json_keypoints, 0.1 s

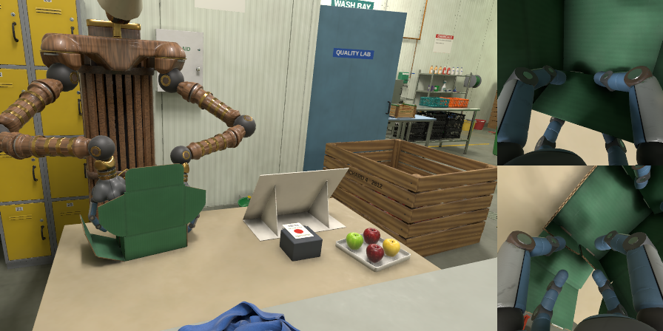R 666 -85 106, -1 13 -99, 100 8 0, 73, tips 0 -46 179, 46 0 179, 0 46 180, -45 0 179. L 672 129 52, 37 -13 -92, -58 -80 -12, 61, tips 0 45 179, 45 0 179, 0 -36 179, -38 0 178. Base. Camera 1842 -153 682, -86 42 -29, 42 91 5
{"right": {"points": [667.1, -100.3, 224.9, 620.1, -88.8, 105.7, 712.4, -81.6, 106.0], "thumb": [0.0, -45.9, 178.8], "index": [45.8, -0.1, 178.8], "middle": [-0.2, 46.3, 179.7], "ring": [-45.4, 0.1, 178.6]}, "left": {"points": [626.7, 145.3, 161.7, 648.0, 96.7, 46.8, 695.2, 161.5, 56.5], "thumb": [0.0, 44.8, 178.9], "index": [45.2, 0.3, 179.1], "middle": [-0.3, -35.6, 178.8], "ring": [-37.7, -0.4, 178.5]}, "base": [0.0, 0.0, 0.000]}

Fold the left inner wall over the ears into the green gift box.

{"right": {"points": [665.3, -99.8, 213.5, 616.7, -88.9, 93.7, 715.0, -81.2, 95.1], "thumb": [0.0, -52.4, 181.0], "index": [46.1, 0.0, 178.9], "middle": [-1.2, 46.3, 180.3], "ring": [-45.7, 0.1, 178.7]}, "left": {"points": [623.3, 142.4, 145.6, 661.2, 100.8, 33.1, 702.7, 161.7, 50.0], "thumb": [0.0, 44.0, 178.8], "index": [44.8, 0.2, 178.5], "middle": [-0.3, -30.6, 178.8], "ring": [-33.7, -0.4, 178.5]}}
